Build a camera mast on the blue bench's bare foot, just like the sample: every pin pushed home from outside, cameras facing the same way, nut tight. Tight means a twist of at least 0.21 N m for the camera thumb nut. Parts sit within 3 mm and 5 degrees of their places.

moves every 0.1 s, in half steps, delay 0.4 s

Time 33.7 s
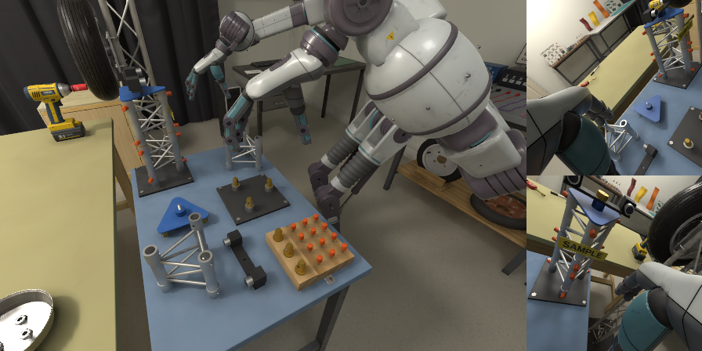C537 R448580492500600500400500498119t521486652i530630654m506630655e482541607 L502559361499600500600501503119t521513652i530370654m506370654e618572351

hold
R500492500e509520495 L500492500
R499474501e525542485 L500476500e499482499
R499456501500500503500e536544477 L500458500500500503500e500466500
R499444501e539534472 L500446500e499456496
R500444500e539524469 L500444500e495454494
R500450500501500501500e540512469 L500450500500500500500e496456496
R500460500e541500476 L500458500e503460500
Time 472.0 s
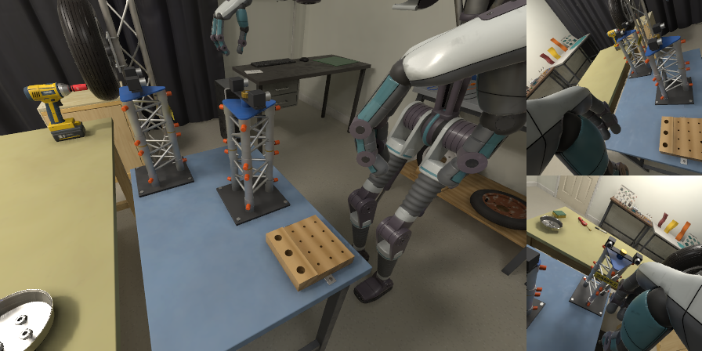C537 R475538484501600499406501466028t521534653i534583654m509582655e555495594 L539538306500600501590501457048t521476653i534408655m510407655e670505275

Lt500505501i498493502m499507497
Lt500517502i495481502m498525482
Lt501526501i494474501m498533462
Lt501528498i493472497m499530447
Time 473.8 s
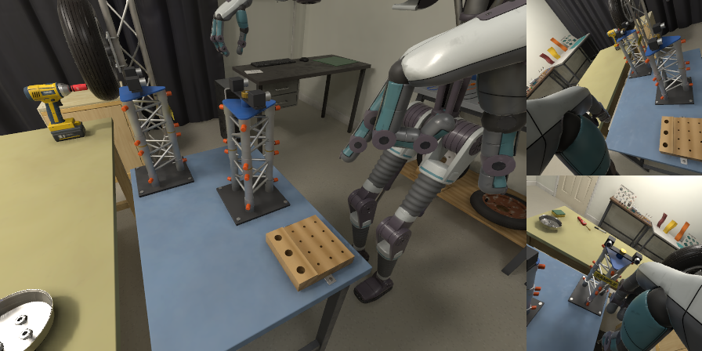C537 R475538484501600499406501466028t521534653i534583654m509582655e555495594 L538538307499600501590501457083t522513652i522373654m508446593e670505275

L482518538513494506500t499494500i499498498e498512502
L478522539511496506500t500494500i500496498
L476524537511496506500t500494500i500495498
L472524536511494506500t500494500i500495498
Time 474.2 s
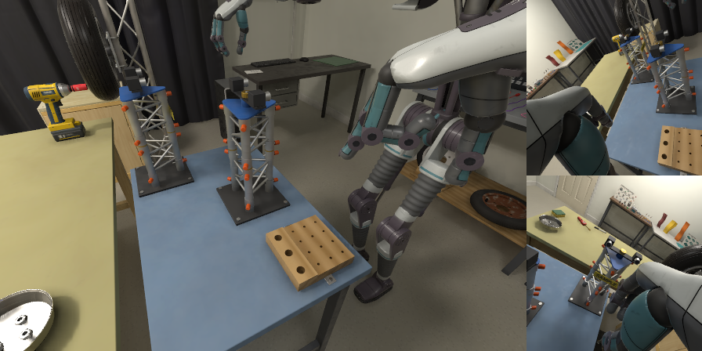C537 R475538484501600499406501466028t521534653i534583654m509582655e555495594 L537540314495599509592508461067t522503653i522385657m508446593e672506275

L472526534512494504500t500494500i500490497
L472526534510496504500t500494500
L471526532510496504500t500495500
L471528532510496504500t500495500
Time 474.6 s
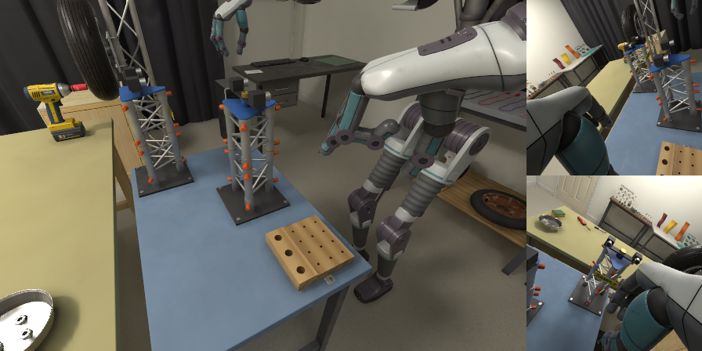C537 R475538484501600499406501466028t521534653i534583654m509582655e555495594 L532545321491598516593514465060t521496653i522386657m508446593e670511276

L470528534510496502500t500495500
L471526532510498502500t500496500
L471528532510498502500t500496500
L471530532510496502500t500497500
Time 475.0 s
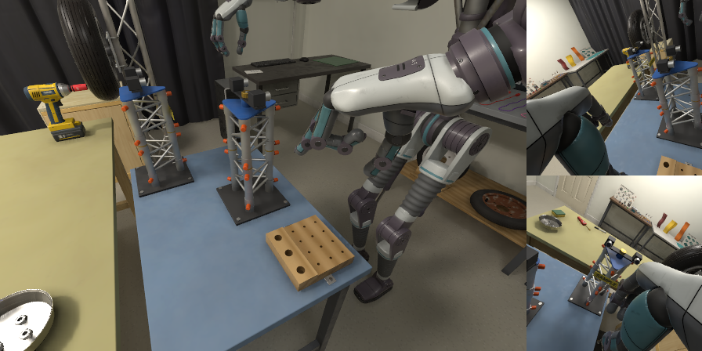C537 R475538484501600499406501466028t521534653i534583654m509582655e555495594 L526550329489597524593518469055t521490653i522382656m508446593e664520278

L469530529510496502500t500497500
L469528529510496502500t500497500
L471530530510498502500
L471530530508498501500t500498500
